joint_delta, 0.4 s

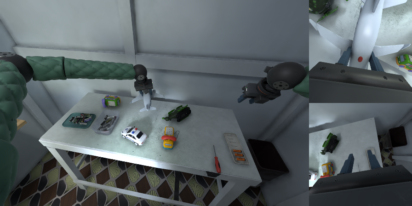R joints 100 72 -97 130 68 -75 -118, 677 -340 315, 50 1 -87, 0 -100 -1, 42. L joints 96 45 -107 105 73 -62 78, 842 183 181, 36 -9 -93, -19 97 -17, 51. Torso joints 665. Base. Head 9 39. Camera 146 12 685, 76 13 -64, 16 -99 0

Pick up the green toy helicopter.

R502502501505494497503500 L450429484340677403427490 T498 B500500500
